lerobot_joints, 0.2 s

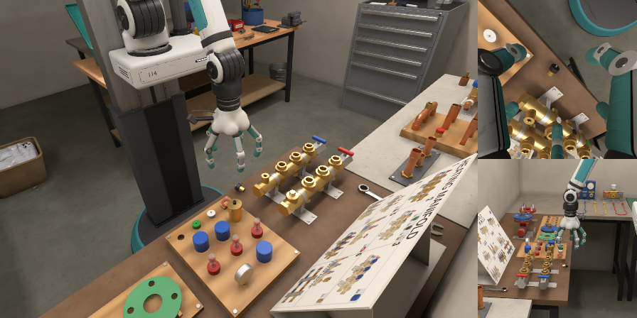R joints -1 29 126 1 25 -87, 473 11 116, 0 0 -100, 3 100 0, 120, tips 0 -71 147, 63 -20 147, 39 54 147, -39 54 147, -63 -21 147. Torso joints 785. Base. Camera 993 -357 585, -63 47 -61, 63 78 -5
{"j1.pos": -1.2, "j2.pos": 29.3, "j3.pos": 126.0, "j4.pos": 0.5, "j5.pos": 24.6, "j6.pos": -87.4, "grip.pos": 76, "thumb_x.pos": 0.0, "thumb_y.pos": -70.7, "thumb_z.pos": 147.1, "index_x.pos": 62.6, "index_y.pos": -20.2, "index_z.pos": 146.6, "middle_x.pos": 39.3, "middle_y.pos": 54.4, "middle_z.pos": 147.1, "ring_x.pos": -39.3, "ring_y.pos": 54.0, "ring_z.pos": 147.1, "little_x.pos": -63.2, "little_y.pos": -20.6, "little_z.pos": 146.9, "t1.pos": 785.1, "forward.pos": 0.0, "left.pos": 0.0, "turn_left.pos": 0.0}

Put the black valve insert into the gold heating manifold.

{"j1.pos": -1.3, "j2.pos": 30.0, "j3.pos": 125.8, "j4.pos": 0.5, "j5.pos": 24.0, "j6.pos": -87.4, "grip.pos": 65, "thumb_x.pos": 0.0, "thumb_y.pos": -63.7, "thumb_z.pos": 147.1, "index_x.pos": 51.6, "index_y.pos": -17.2, "index_z.pos": 146.6, "middle_x.pos": 33.3, "middle_y.pos": 45.4, "middle_z.pos": 147.1, "ring_x.pos": -33.3, "ring_y.pos": 45.0, "ring_z.pos": 147.1, "little_x.pos": -52.2, "little_y.pos": -17.6, "little_z.pos": 146.9, "t1.pos": 785.1, "forward.pos": 0.2, "left.pos": -0.1, "turn_left.pos": 0.0}
